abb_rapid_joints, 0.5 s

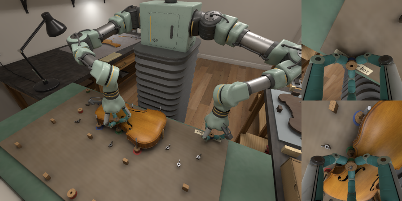R joints 80 13 -93 85 -131 101 44, 512 -16 899, 0 0 -100, -100 4 0, 20, tips 0 -20 132, 14 8 131, -16 9 132. L joints 58 75 -86 123 -138 86 3, 337 374 839, 0 0 -100, 91 -40 0, 22, tips 0 19 131, 17 -9 131, -16 -9 131. Torso joints 412. Base. Camera 845 346 1392, -68 -38 -62, -49 87 0
T_ROB_R: MoveAbsJ [79.9,13.4,-92.9,85.2,-130.8,101.0,43.6], vmax, fine, tool0;
T_ROB_R: g_MoveTo 20.2;
T_ROB_R: Set_thumb [0.0,-19.8,131.8];
T_ROB_R: Set_index [14.4,8.2,131.5];
T_ROB_R: Set_middle [-15.6,8.8,131.6];
T_ROB_L: MoveAbsJ [57.9,74.6,-85.9,123.0,-137.6,85.7,2.9], vmax, fine, tool0;
T_ROB_L: g_MoveTo 21.8;
T_ROB_L: Set_thumb [0.0,19.4,131.2];
T_ROB_L: Set_index [16.7,-9.5,131.0];
T_ROB_L: Set_middle [-15.7,-9.1,131.4];
Set_torso [412.4];
Set_base [0.0,0.0,0.0];

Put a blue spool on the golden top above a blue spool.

T_ROB_R: MoveAbsJ [79.6,13.4,-92.0,85.4,-131.9,102.2,43.2], vmax, fine, tool0;
T_ROB_R: g_MoveTo 23.3;
T_ROB_R: Set_thumb [0.0,-22.3,131.3];
T_ROB_R: Set_index [15.8,9.7,131.1];
T_ROB_R: Set_middle [-16.3,9.1,131.1];
T_ROB_L: MoveAbsJ [58.7,75.0,-85.6,123.7,-137.2,86.8,2.5], vmax, fine, tool0;
T_ROB_L: g_MoveTo 5.7;
T_ROB_L: Set_thumb [0.0,13.4,129.2];
T_ROB_L: Set_index [9.1,-5.3,126.9];
T_ROB_L: Set_middle [-8.7,-5.1,127.4];
Set_base [-0.1,-0.1,0.0];
